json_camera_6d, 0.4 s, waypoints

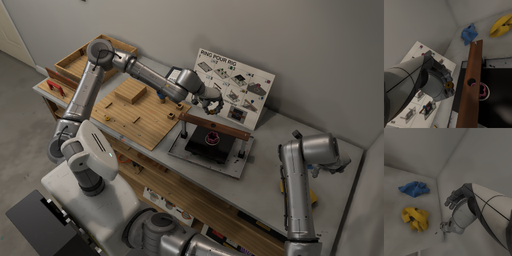R 426 138 924, 1 64 77, 92 -32 25, 46, tips 14 20 134, 25 82 135, 6 82 135, -11 43 71. L 90 -75 1291, 0 62 78, -96 22 -18, 17, tips 16 -35 134, 25 -68 135, 7 -70 135, -11 -46 60. Base. Camera 2002, 0 -64 -77
{"right": {"position": [0.426, 0.138, 0.924], "rotation": [-0.402, -0.703, 0.586, 0.915, -0.315, 0.250], "gripper": 0.046, "thumb": [0.014, 0.020, 0.134], "index": [0.025, 0.082, 0.135], "middle": [0.006, 0.082, 0.135], "ring": [-0.011, 0.043, 0.071]}, "left": {"position": [0.090, -0.075, 1.291], "rotation": [0.285, 0.750, -0.596, -0.959, 0.220, -0.181], "gripper": 0.017, "thumb": [0.016, -0.035, 0.134], "index": [0.025, -0.068, 0.135], "middle": [0.007, -0.070, 0.135], "ring": [-0.011, -0.046, 0.060]}, "base": [0.000, 0.000, 0.000]}

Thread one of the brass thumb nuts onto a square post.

{"right": {"position": [0.426, 0.137, 0.924], "rotation": [-0.403, -0.704, 0.585, 0.915, -0.315, 0.251], "gripper": 0.046, "thumb": [0.013, 0.020, 0.134], "index": [0.025, 0.081, 0.136], "middle": [0.006, 0.082, 0.135], "ring": [-0.011, 0.043, 0.071]}, "left": {"position": [0.171, -0.038, 1.235], "rotation": [0.113, 0.779, -0.616, -0.994, 0.094, -0.064], "gripper": 0.002, "thumb": [0.016, -0.047, 0.130], "index": [0.024, -0.064, 0.133], "middle": [0.007, -0.062, 0.132], "ring": [-0.011, -0.045, 0.061]}, "base": [0.000, 0.000, 0.000]}
